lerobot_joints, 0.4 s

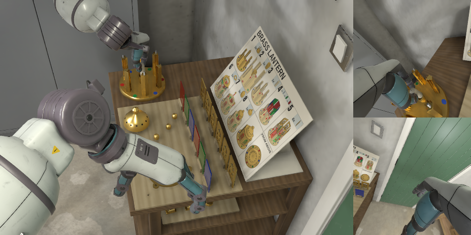R joints 79 97 -54 132 67 -81 64, 491 -488 429, 0 -1 -100, 90 -44 0, 119, tips 21 -14 152, 30 130 154, 6 130 155. L joints 72 46 -81 112 30 -102 117, 642 229 101, 3 1 -100, -60 -80 -3, 5, tips 23 -39 153, 25 -73 155, 9 -56 79. Torso joints 543. Base. Camera 382 -878 1109, 22 62 -75, 95 -32 2
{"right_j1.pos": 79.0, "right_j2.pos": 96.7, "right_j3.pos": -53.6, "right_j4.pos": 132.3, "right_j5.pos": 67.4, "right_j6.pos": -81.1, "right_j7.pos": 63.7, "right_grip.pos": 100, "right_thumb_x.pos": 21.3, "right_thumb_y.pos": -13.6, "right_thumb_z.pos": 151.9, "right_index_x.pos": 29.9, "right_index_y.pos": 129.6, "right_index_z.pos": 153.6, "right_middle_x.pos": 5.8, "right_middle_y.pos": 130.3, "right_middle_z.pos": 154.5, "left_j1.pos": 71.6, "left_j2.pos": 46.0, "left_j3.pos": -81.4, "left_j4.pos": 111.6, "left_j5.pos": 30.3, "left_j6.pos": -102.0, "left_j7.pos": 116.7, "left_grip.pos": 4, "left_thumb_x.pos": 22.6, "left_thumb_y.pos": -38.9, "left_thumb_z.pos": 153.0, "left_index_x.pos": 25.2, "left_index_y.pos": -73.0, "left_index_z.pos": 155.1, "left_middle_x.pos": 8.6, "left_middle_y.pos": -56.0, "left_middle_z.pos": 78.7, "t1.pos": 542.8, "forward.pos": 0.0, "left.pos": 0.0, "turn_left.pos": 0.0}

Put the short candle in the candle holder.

{"right_j1.pos": 79.1, "right_j2.pos": 96.7, "right_j3.pos": -53.6, "right_j4.pos": 132.3, "right_j5.pos": 67.4, "right_j6.pos": -81.0, "right_j7.pos": 63.7, "right_grip.pos": 100, "right_thumb_x.pos": 21.2, "right_thumb_y.pos": -13.5, "right_thumb_z.pos": 151.9, "right_index_x.pos": 30.0, "right_index_y.pos": 129.5, "right_index_z.pos": 153.6, "right_middle_x.pos": 5.7, "right_middle_y.pos": 130.2, "right_middle_z.pos": 154.5, "left_j1.pos": 71.5, "left_j2.pos": 45.6, "left_j3.pos": -81.4, "left_j4.pos": 111.3, "left_j5.pos": 30.4, "left_j6.pos": -102.2, "left_j7.pos": 116.7, "left_grip.pos": 0, "left_thumb_x.pos": 24.5, "left_thumb_y.pos": -55.9, "left_thumb_z.pos": 148.0, "left_index_x.pos": 27.4, "left_index_y.pos": -55.6, "left_index_z.pos": 148.9, "left_middle_x.pos": 8.6, "left_middle_y.pos": -56.2, "left_middle_z.pos": 78.7, "t1.pos": 542.5, "forward.pos": 0.0, "left.pos": -0.2, "turn_left.pos": 0.0}
